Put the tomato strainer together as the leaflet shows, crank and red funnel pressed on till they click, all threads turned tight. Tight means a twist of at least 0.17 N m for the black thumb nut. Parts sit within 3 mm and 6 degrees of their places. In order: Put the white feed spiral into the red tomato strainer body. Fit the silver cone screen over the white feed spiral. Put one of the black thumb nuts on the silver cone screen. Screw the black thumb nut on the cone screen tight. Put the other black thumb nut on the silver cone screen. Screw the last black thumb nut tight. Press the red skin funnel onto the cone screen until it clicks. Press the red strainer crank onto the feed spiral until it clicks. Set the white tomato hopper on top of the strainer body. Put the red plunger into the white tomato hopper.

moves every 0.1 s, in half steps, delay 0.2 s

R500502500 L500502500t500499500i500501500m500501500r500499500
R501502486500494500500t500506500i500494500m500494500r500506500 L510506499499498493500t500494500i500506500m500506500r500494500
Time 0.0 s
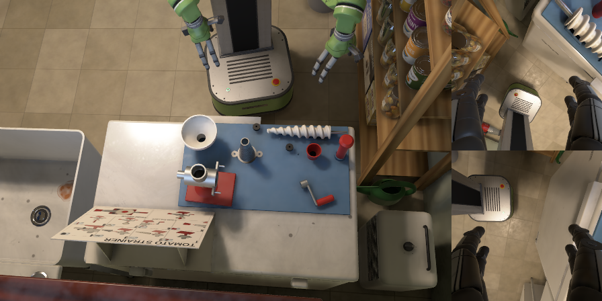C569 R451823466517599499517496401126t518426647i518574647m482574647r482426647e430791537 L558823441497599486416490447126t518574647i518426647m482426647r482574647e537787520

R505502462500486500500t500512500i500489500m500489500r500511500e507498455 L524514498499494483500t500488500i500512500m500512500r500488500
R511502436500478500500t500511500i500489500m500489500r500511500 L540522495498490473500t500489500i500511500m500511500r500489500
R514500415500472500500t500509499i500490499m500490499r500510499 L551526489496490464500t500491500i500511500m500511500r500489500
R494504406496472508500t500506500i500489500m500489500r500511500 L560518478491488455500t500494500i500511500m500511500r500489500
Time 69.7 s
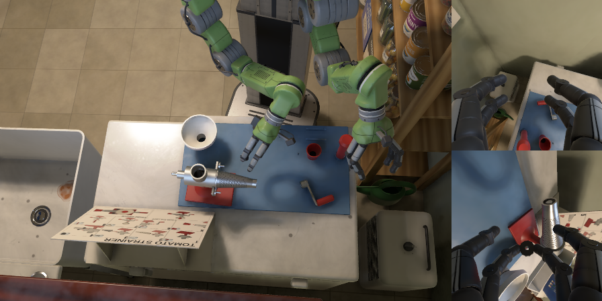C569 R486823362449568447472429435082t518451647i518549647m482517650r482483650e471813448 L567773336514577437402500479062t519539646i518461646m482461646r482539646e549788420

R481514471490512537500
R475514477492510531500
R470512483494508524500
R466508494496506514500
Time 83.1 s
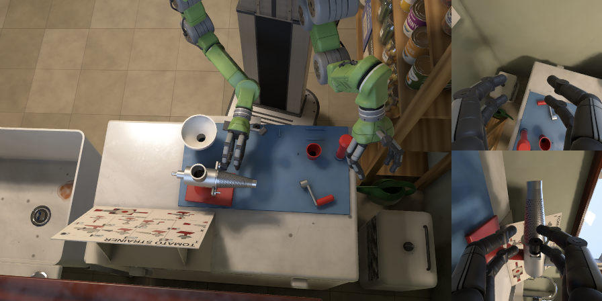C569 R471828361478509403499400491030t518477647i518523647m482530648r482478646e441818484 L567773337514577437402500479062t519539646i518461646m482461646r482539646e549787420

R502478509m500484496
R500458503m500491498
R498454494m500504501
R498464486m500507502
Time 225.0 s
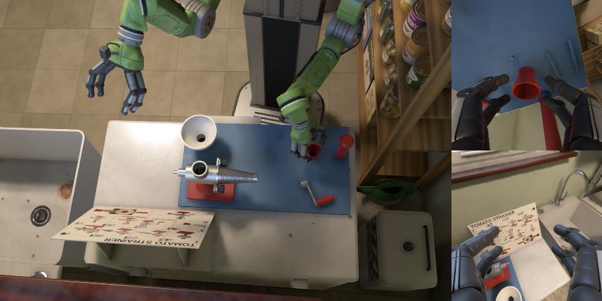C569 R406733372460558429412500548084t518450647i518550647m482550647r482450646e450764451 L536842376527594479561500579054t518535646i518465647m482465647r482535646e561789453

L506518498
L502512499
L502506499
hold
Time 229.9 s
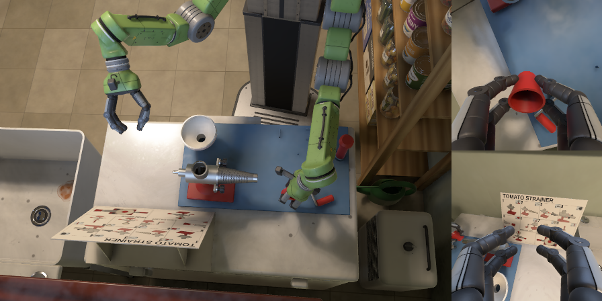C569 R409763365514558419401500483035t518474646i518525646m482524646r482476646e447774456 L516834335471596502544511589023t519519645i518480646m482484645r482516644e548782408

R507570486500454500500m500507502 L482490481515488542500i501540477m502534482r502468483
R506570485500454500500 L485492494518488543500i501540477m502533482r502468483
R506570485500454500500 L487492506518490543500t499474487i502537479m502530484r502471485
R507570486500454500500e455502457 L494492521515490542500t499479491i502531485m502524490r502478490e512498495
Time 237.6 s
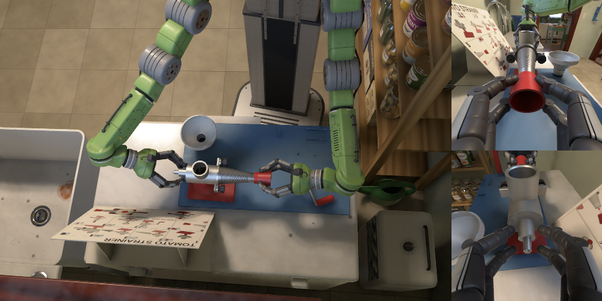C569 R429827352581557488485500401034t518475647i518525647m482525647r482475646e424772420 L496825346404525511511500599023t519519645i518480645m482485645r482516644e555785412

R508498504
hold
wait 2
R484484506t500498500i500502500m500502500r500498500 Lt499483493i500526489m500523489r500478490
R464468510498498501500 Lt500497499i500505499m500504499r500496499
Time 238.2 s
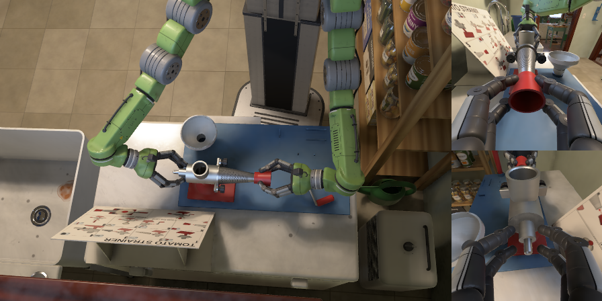C569 R430826353581557488485500401034t518475647i518525647m482525647r482475646e424773420 L496825346404525511511500599023t519519645i518480645m482485645r482516644e555785412

R455452509493492504500 Lt500501500i500499500m500499500r500501500
R464444504488484508500 Lt500501500i500499500
R492444496479472512500 Lt500502499i500499499m500500499r500501499
R521446490472460516500 L513498500i500499499m500499499r500502499
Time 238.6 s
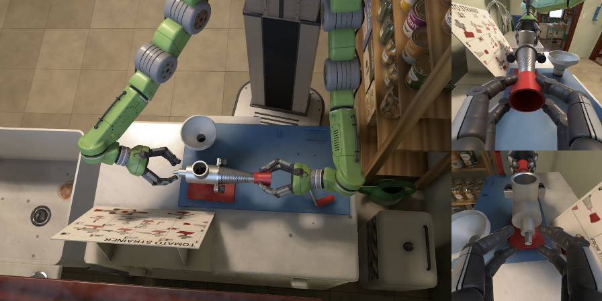C569 R424820354581558489488498401037t518473647i518527647m482526647r482474646e421768420 L497825346404525511511500599026t520520645i518478646m482482646r482517645e555785413

R537450487469454519500e523454478 L531498497t499508500i500494499m500490499r500510500e502500499
R537450487469454519500 L555496493500498500500t499515502i500487501m500483500r500517501e515494493
R538454489467452517500 L570484483502490499500i500488501m500483500r500517501
R536462490467452517500 L576470472503480495500t499505501i500494501m500491501
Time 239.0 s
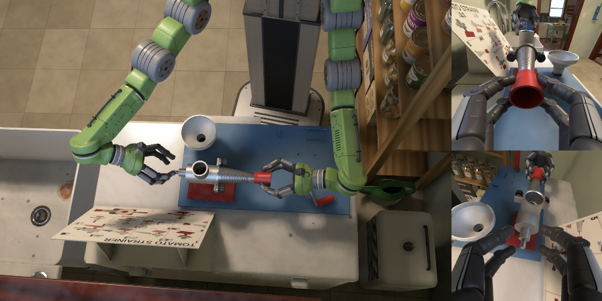C569 R426808352575566498518477404038t518473647i518527647m482527647r482473646e424758415 L501825346404525510511500599037t519527645i518473645m482475646r482525645e557785412

R533468490469452516500 L573446457505468490500m500498500r500503500
R532472489470452515500 L570424443507456489500t500499500m500502500r500498500
R535476489472450513500 L563412439508450488500m500502500
R535480489472450513500 L558408438508446488500
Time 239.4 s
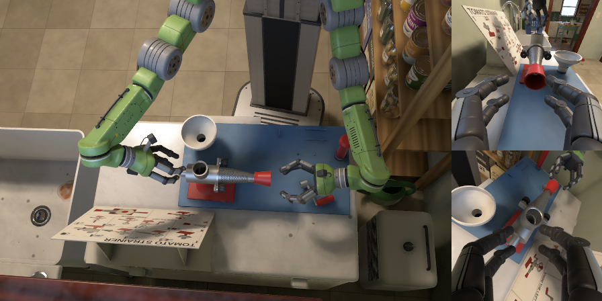C569 R432801350566575505549462421038t518473647i518527647m482527647r482473646e428755414 L515818339404528498497498600055t518535647i518465646m482463646r482538646e560783414

R535484489472450513500e529466488 L545406439508444488500e498494520
R535486489473450512500 L532406442508444488500
R535488489473448512500 L517404446508442488500
R533490490473448512500 L504406452508442488500
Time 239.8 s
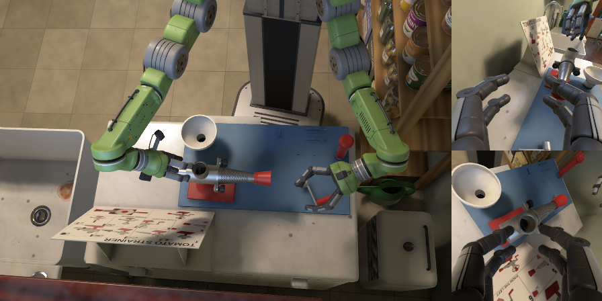C569 R439797347555582511576455453038t518473647i518527647m482527647r482473646e434750411 L527799325414538465460493591054t519535647i518465647m482465646r482536646e560781421

R533492490475448511500 L489404457507444486500
R533494490477446509500 L478404461507444486500
R533496490478446511500 L466410466505446488500
R535498489478446511500 L460420471507450489500
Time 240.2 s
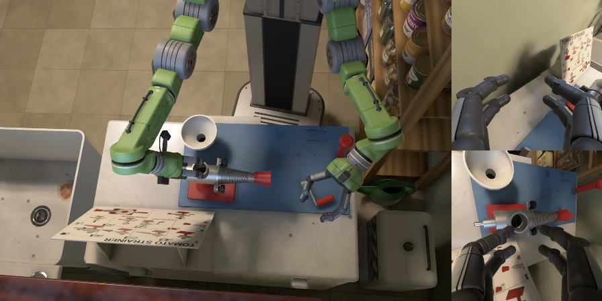C569 R446794345543589514590457494038t518473647i518527647m482527647r482473646e441749409 L529780313439548437426493567054t519535647i518465647m482465646r482535646e557777424

R536500490479446510500 L461432478505458490500
R536504490479446510500 L466444484504466492500
R535506492481446511500 L475460489503476495500
R535508492482446510500 L484472493502484496500
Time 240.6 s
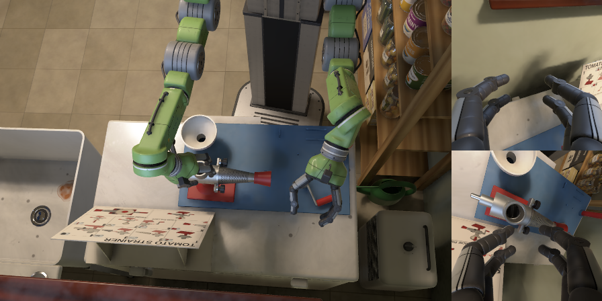C569 R453794342531594514587466536038t518473647i518527647m482527647r482473646e447750408 L523762306468555423407497537054t519535647i518465647m482465646r482535646e551770419

R536514490482444510500 L490486498500492497500
R536520490483444511500
R536526490483444511500
R535530492485446510500
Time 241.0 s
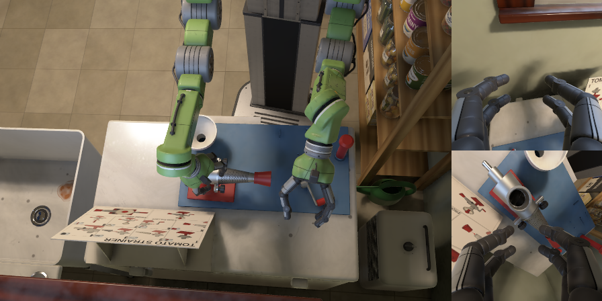C569 R460796339518598511567479572038t518473647i518527647m482527647r482473646e454754407 L520756304480557421403500524054t519535647i518465647m482465646r482535646e547765414

R532532491488448510500
R529532491488454510500
R525528495489460509500
R520524496492468506500
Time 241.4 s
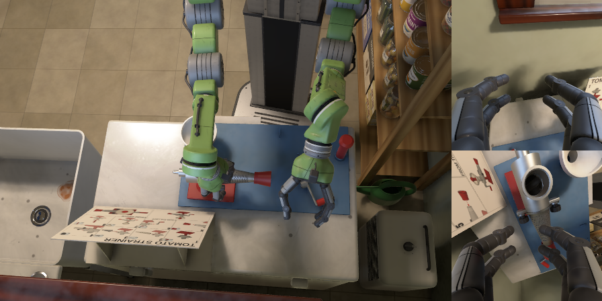C569 R466801337507600506534492594038t518473647i518527647m482527647r482473646e460763406 L520756304480557420403500524054t519535647i518465647m482465646r482535646e547765414

R516518497494476505500
R510512499495484504500
R504506502497492503500
hold
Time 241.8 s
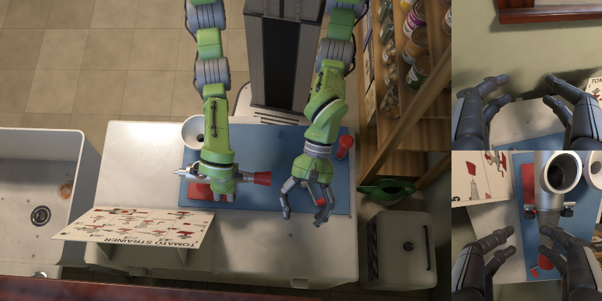C569 R471807335501600501510498599038t518473647i518527647m482527647r482473646e464770407 L520756304480557421403500524054t519535647i518465647m482465646r482535646e547765414

hold
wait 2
R498502501
R496502501 L498500504
hold
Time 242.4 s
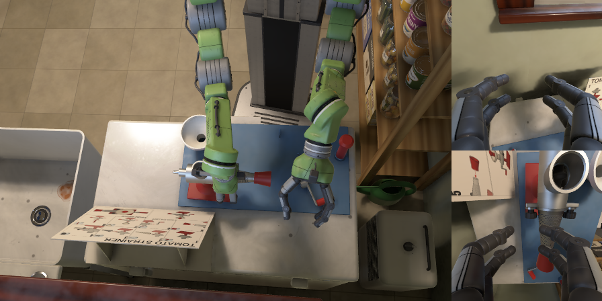C569 R471807335500600500507500600038t518473647i518527647m482527647r482473646e464771407 L520756304480557421403500524054t519535647i518465647m482465646r482535646e547765414

hold
L500502503
hold
B500501503
B499503514
B498507530
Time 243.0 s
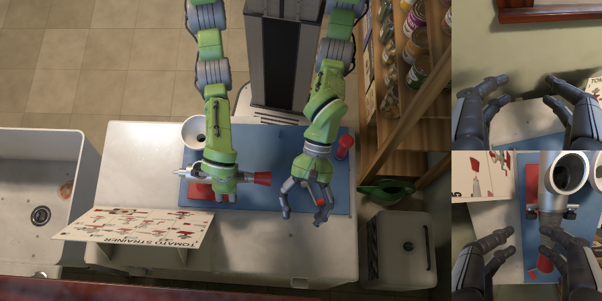C569 R471807335500600500507500600038t518473647i518527647m482527647r482473646e464771407 L519756304480557421403500524054t519535647i518465647m482465646r482535646e547765414

B497511546
B497514558
B496515566
B496516570
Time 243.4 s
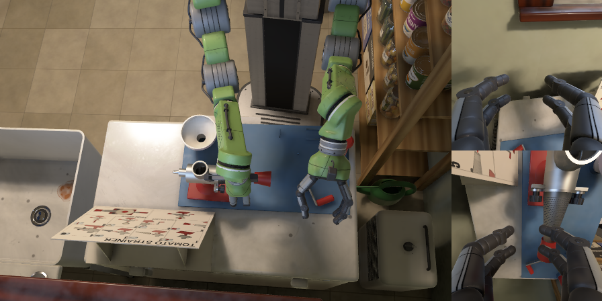C569 R484807332500600500499500600038t518473647i518527647m482527647r482473646e472771404 L534756305487557419401500517054t519535647i518465647m482465646r482535646e554765418

B495516571
B496515566
B496513556
B498510543
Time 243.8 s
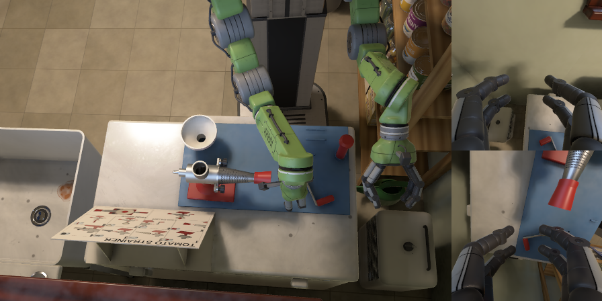C569 R520807330500600500479500598038t518473647i518527647m482527647r482473646e493771398 L576756313502557418400500497054t519535647i518465647m482465646r482535646e571765428

B498506528
hold
hold
hold
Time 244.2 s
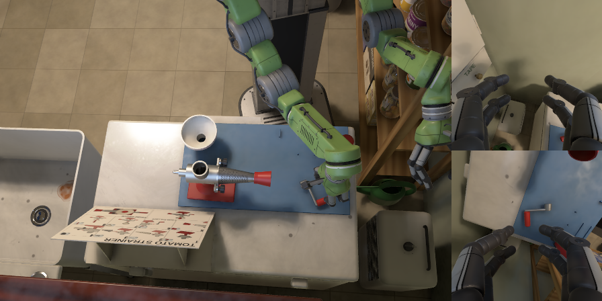C569 R544807333499600500467500594038t518473647i518527647m482527647r482473646e508771396 L601756324513557419401500484054t519535647i518465647m482465646r482535646e582765436

hold
hold
hold
hold
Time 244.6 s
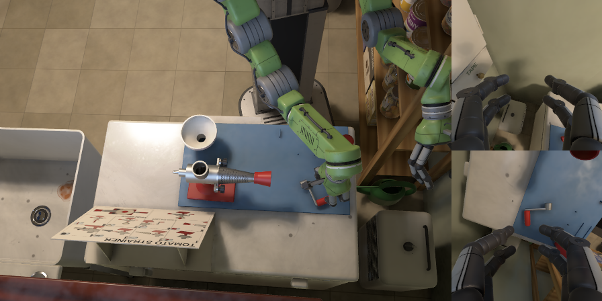C569 R543807333500600500466500594038t518473647i518527647m482527647r482473646e508771396 L600756324514557419401500483054t519535647i518465647m482465646r482535646e582765436

hold
hold
R498522501
R501544504
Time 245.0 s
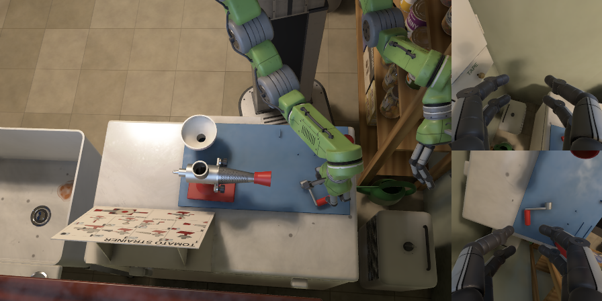C569 R544807333500600500466500594038t518473647i518527647m482527647r482473646e508771397 L601756324514557419401500483054t519535647i518465647m482465646r482535646e582765436

R504564505
R504576505
R503584503499498498500
R501588504
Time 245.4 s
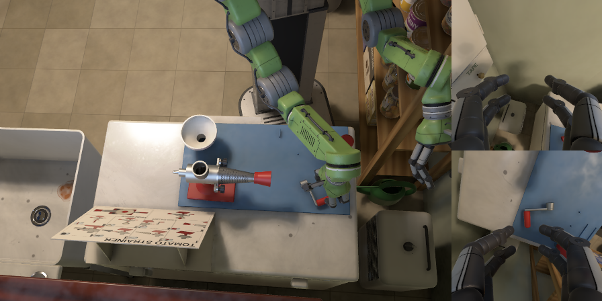C569 R544815333499600500466499594038t518473647i518527647m482527647r482473646e508774398 L601756324514557419401500483054t519535647i518465647m482465646r482535646e582765436

R501578504
R501564504
R501546504
R501532504
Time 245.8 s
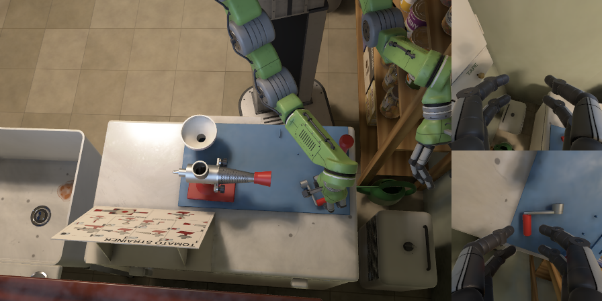C569 R545832334500600501465499594038t518473647i518527647m482527647r482473646e507778400 L601756324514557419401500483054t519535647i518465647m482465646r482535646e582765436

R500518503
hold
hold
hold
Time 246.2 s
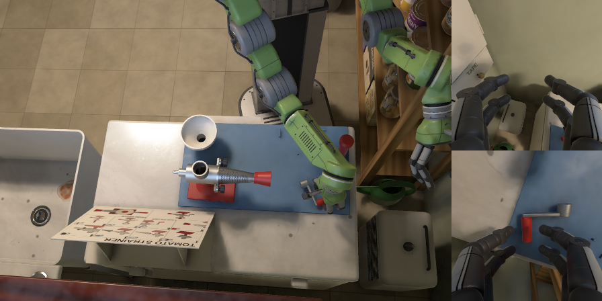C569 R545840334500600500465500594038t518473647i518527647m482527647r482473646e507779401 L601756324514557419401500483054t519535647i518465647m482465646r482535646e582765436

R501514502
R503530500
R501540502500498500500
R501542502
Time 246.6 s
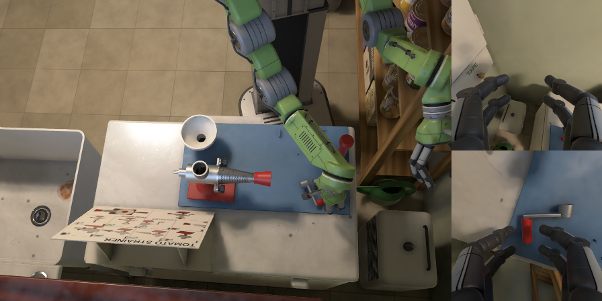C569 R545841334500600500466500594038t518473647i518527647m482527647r482473646e507779401 L601756324514557419401500483054t519535647i518465647m482465646r482535646e582765436

R500538503
R498530501
R498522501
R498514501
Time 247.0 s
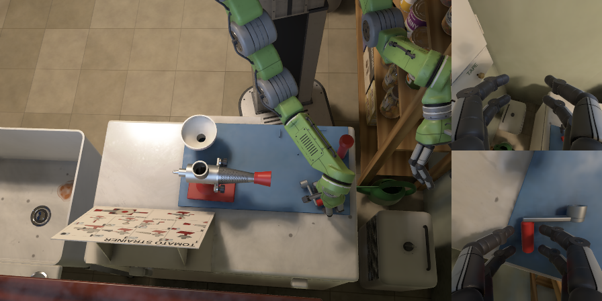C569 R546849334500600500465500594038t518473647i518527647m482527647r482473646e507779400 L601756324514557419401500483054t519535647i518465647m482465646r482535646e582765436

R500506500
hold
hold
Rt500504500i500496500m500497500r500502500
Rt500509500i500491500m500491500r500508500
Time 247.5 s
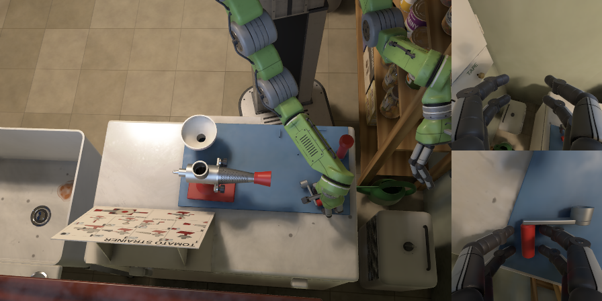C569 R546852334500600500465500594038t518473647i518527647m482527647r482473646e507779400 L601756324514557419401500483054t519535647i518465647m482465646r482535646e582765436

Rt500512500i500487500m500488500r500512500
Rt500506500m500495500
Rt500504500i500492499m500494500r500505500
Rt500502499m500497499r500501500
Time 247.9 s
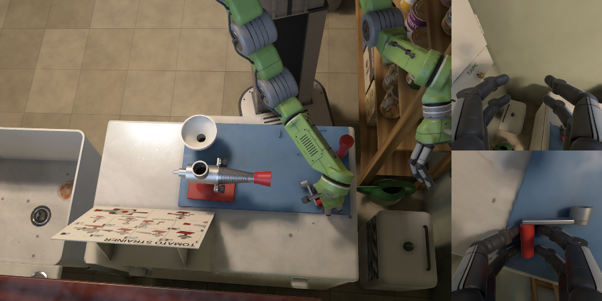C569 R546851334500600500465500594024t518483647i518523648m482518647r482482647e507779400 L601756324514557419401500483054t519535647i518465647m482465646r482535646e582765436

Rt500512495i500484493m500482493r500515494
Rt500521490i500470486m500470485r500528486
Rt500522490i500469485m500468484r500530484
Rt500520491i500471487m500470485r500528486
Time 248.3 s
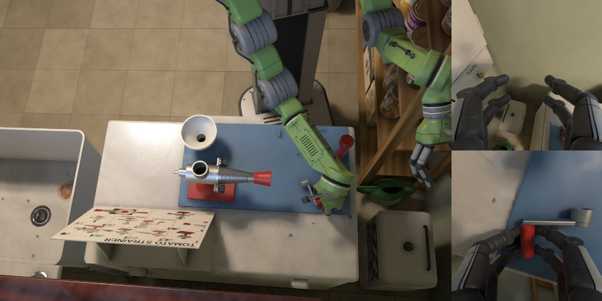C569 R546852334500600500465500594017t518486646i518518646m482517646r482484646e507779400 L601756324514557419401500483054t519535647i518465647m482465646r482535646e582765436

Rt500518491i500472487m500472486r500526487
Rt500517492i500474488m500473487r500525488
Rm500474488r500524488
Ri500475489
hold
Rt500516492
Rm500475488
R500498503
R500494503t500517492m500473487
R498486501t500518492i500474488m500472486r500525487
R498480501
R498474501
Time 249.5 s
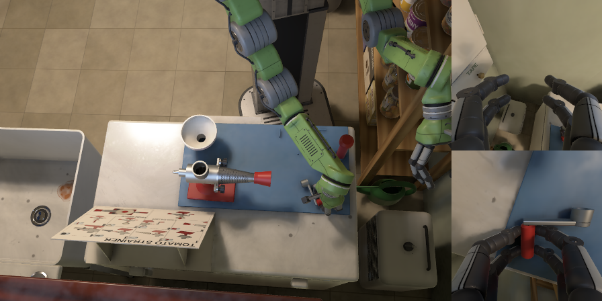C569 R546851334500600500465500594016t518486646i518518646m482516646r482485646e507779400 L601756324514557419401500483054t519535647i518465647m482465646r482535646e582765436

R500472503
R500472500
R498480501
R498490501
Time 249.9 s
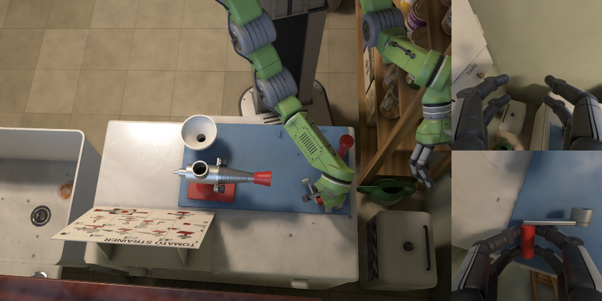C569 R546846334500600500465500594015t518486646i518518646m482516646r482485646e507779401 L601756324514557419401500483054t519535647i518465647m482465646r482535646e582765436

hold
hold
R486480493500510500500 L484512503498508501500t500506500i500494500m500494500r500505500
R470460483501520502500 L467526504496518501500t500509500i500491500m500491500r500508500
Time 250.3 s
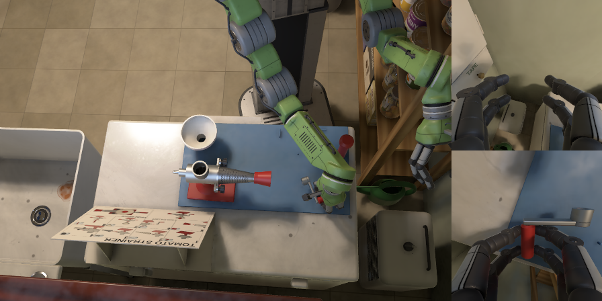C569 R546843334500600500465500594015t518486646i518518646m482516646r482485646e507779401 L601756324514557419401500483054t519535647i518465647m482465646r482535646e582765436

R457440474501530502500 L453538506493526504500r500508500
R450428469500536500500 L443546504491534505500
R441414464500542500500 L433554504491540505500
R431404459503546500500 L424560504488544505500
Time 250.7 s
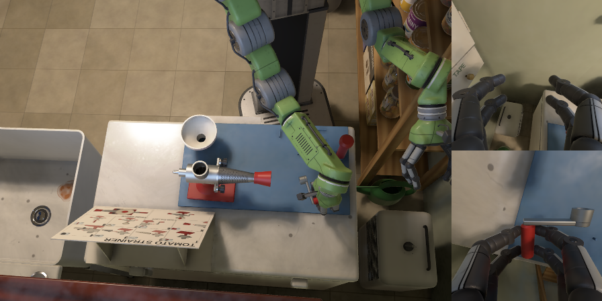C569 R541836331500600500477500597015t518486646i518518646m482516646r482485646e505778399 L595760324504555417400499494069t519543647i518458647m482458646r482542646e581769440

R427402457503550500500 L420564505487546506500
R428406458501550502500 L420564505488548508500
R429412466501550502500 L422564503490548506500
R430422473501550502500 L422564503488548505500
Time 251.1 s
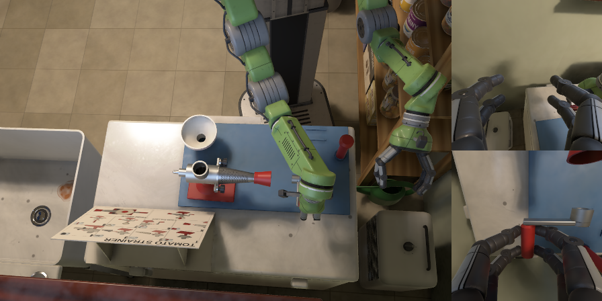C569 R527817322500600501509499600015t518486646i518518646m482516646r482485646e500772392 L579772324477548416403496524072t519544647i518456647m482456646r482544646e580775446

R429436481503550500500 L420564502487548506500
R428446490503550500500 L420564502488548508500
R429456497501552502500 L419564503490548506500
R430462501501550502500 L418564502490548506500
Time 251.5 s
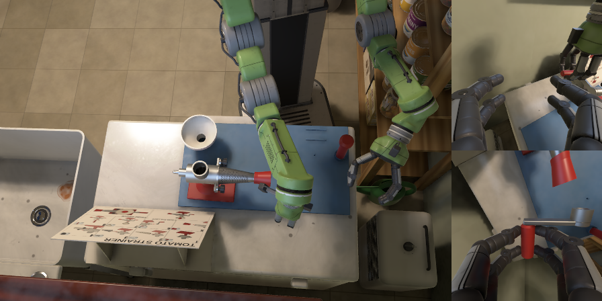C569 R513800316501600501544499590015t518486646i518518646m482516646r482485646e495762386 L562785325448541425417496556072t519544647i518456647m482456646r482544646e580780445

R430466504501550502500 L419564500488548508500
R431468506501550502500 L420564502488548508500
R431474508501550502500 L419564500488548505500
R431476511503550500500e468424521 L419562500488546505500e497494450
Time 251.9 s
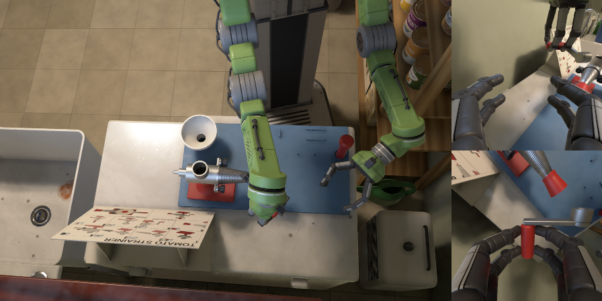C569 R498791315501600501574499567015t518486646i518518646m482516646r482485646e488755386 L544798325424532444441498580072t519544647i518456647m482456646r482544646e581782437

R431480514503550500500e468428524 L422558501490542503500e490480411
R430484517501548502500 L428552501493540504500
R433488520501548502500 L433538504494528502500
R432490521501550502500 L437526506496516501500
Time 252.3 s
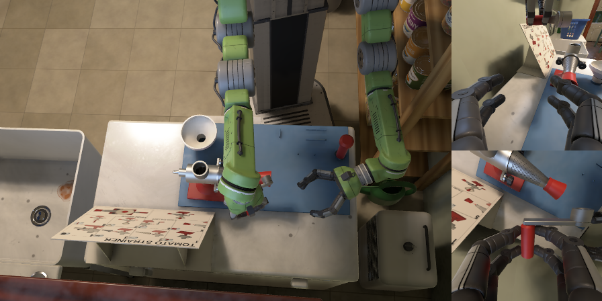C569 R483786317501600502593498536015t518486646i518518646m482516646r482485646e481744390 L527811326408525469469504595072t519544647i518456647m482456646r482544646e579780421

R431490524501550502500 L450516506
R434492527501550502500 L465506506
R434496530501550502500 L482504507
R434502530503550503500
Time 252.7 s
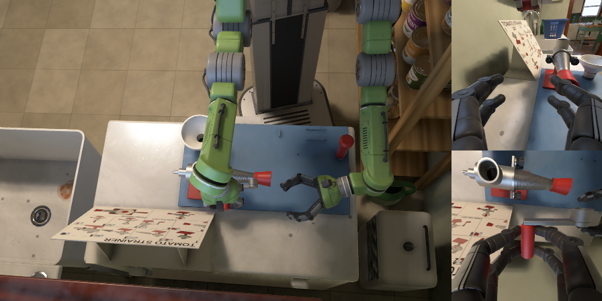C569 R469784321501600502600499501015t518486646i518518646m482516646r482485646e475741394 L514817326404523482483507598072t519544647i518456647m482456646r482544646e575775410

R433508533503550503500e474506519
R435512534500548503500
R433514538500548503500e475516523
R431514540501550502500e476514521 Le500496497
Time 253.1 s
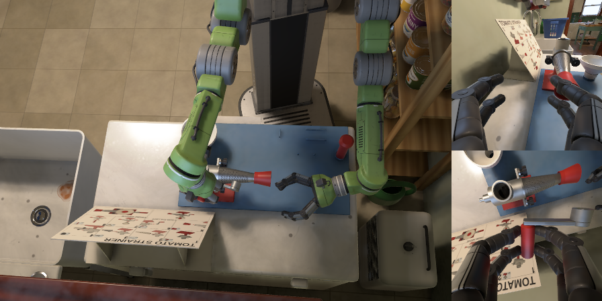C569 R454784327501600503593500464015t518486646i518518646m482516646r482485646e469741398 L511817327404523482483507598072t519544647i518456647m482456646r482544646e574776410

R432520544501550502500 L500500503
R433528548501550502500
R436540557500548503500
R435550563500548503500i500474489m500471485r500526487e485538541
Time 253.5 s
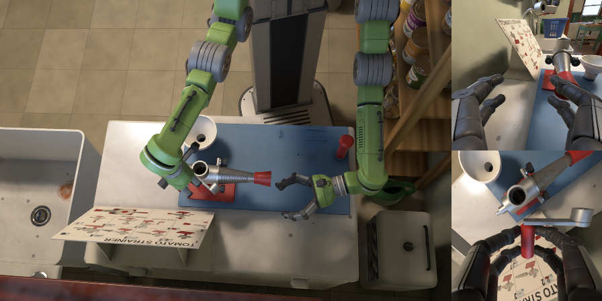C569 R440787335501600502575501433015t518487646i518518646m482516646r482485646e464744404 L511817327404523482483507598072t519544647i518456647m482456646r482544646e574776410

R436562573500550503500e488552544 Le500498497
R435570578501550502500e490554547 Le500492497
R436576583501548502500
R438582584501548502500
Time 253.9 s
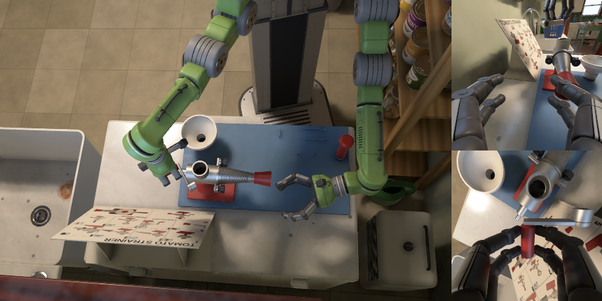C569 R426798347501600502546502411015t518487646i518518646m482516646r482485646e461752413 L511817327404523482483507598072t519544647i518456647m482456646r482544646e574776411

R444576579501544504500t500517492i500475489m500472486
R451570573501540504500
R470556557500532503500
R489542543500526503500
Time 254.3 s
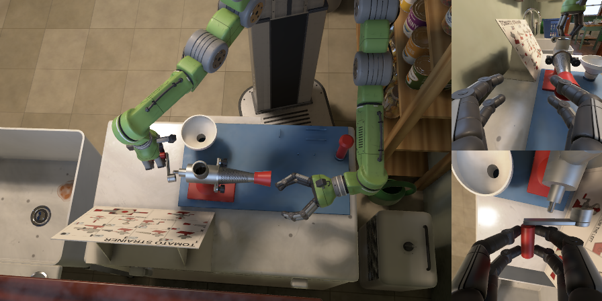C569 R412814364500600503513503401016t518487646i518518647m482516646r482485646e459762423 L511817327404523482483507598072t519544647i518456647m482456646r482544646e574775410

R512524524
R525510508
R521500500500500500500
hold
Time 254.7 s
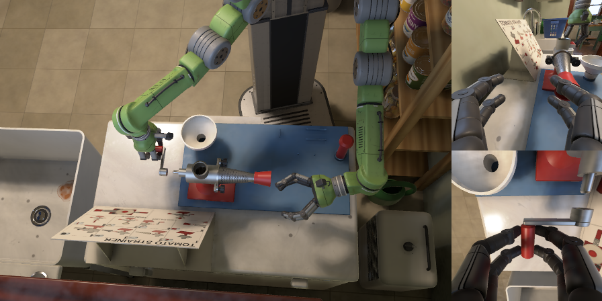C569 R409823373500600503494503400016t518487646i518518647m482516646r482485646e461766428 L511817327404523482483507598072t519544647i518456647m482456646r482544646e574775410

hold
hold
Lt500481500r500512500
Lt500480501r500508501
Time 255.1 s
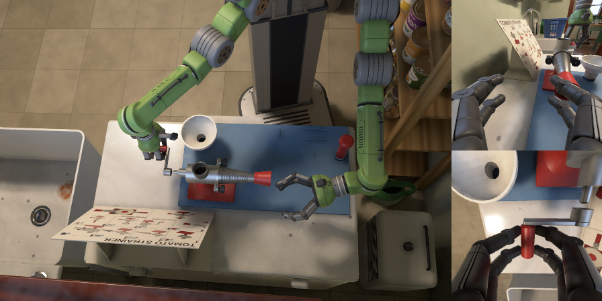C569 R412823373500600503494503400016t518487646i518518647m482516646r482485645e463767429 L511817327404523482483507598072t519544647i518456647m482456646r482544646e574775410

Lt500480500r500506501
Lt500485499r500504501
Lr500505501
Lr500505501
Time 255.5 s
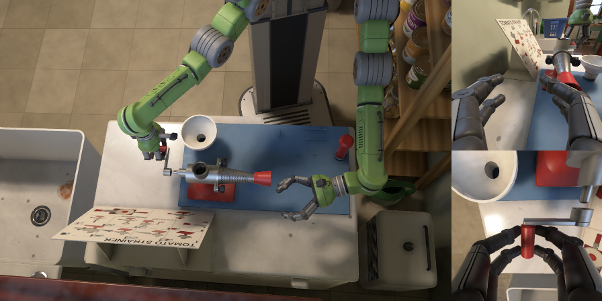C569 R412823373500600503494503400016t518487646i518518647m482516646r482485645e462766429 L511817327404523482483507598052t519524647i518456647m482456646r482552647e574775410

Lr500505500
Lr500506500
Lr500506500
Lr500505500
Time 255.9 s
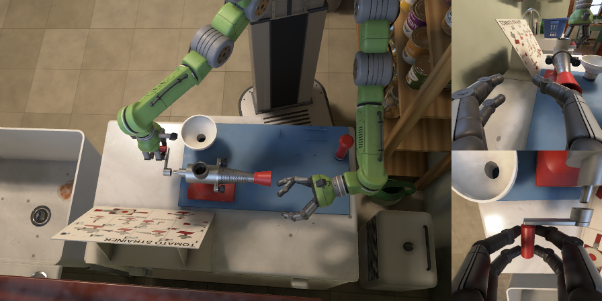C569 R412823373500600503494503400016t518487646i518518647m482516646r482485645e462766429 L511817327404523482483507598042t519515646i518456647m482456646r482560648e574775410

Lr500505500
Lr500505499
Lr500506499
Lr500506499
Lr500505499
